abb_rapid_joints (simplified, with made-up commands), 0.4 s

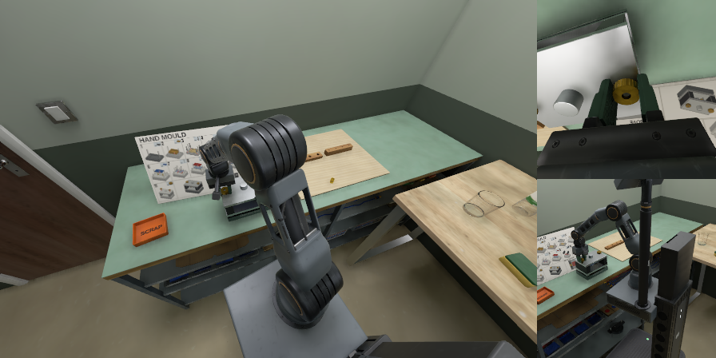R joints -10 22 107 0 51 -157, 488 72 134, 0 0 -100, 23 97 0, 29. Torso joints 529. Base. Head -28 48. Camera 10 130 696, 59 -32 -74, -47 -88 0
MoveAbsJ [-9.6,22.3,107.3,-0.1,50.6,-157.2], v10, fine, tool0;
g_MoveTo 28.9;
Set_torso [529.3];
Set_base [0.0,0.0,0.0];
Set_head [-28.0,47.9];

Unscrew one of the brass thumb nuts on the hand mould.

MoveAbsJ [-9.4,22.3,107.4,0.1,50.6,-114.8], v10, fine, tool0;
g_MoveTo 38.9;
